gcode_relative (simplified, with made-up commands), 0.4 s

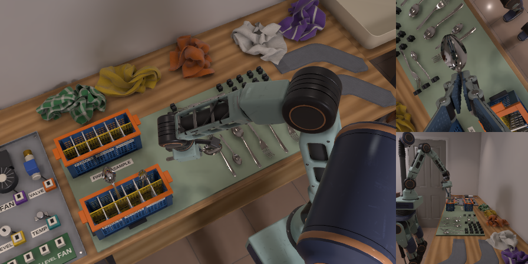R 393 155 1049, 17 -35 -92, -90 32 -28, 5. Base. Camera -107 456 2134, 44 -27 -86, -49 -87 2

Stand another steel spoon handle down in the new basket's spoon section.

G91 G1 X2.5 Y37.3 Z33.7 A-15.0 B4.2 C29.5 S0.0
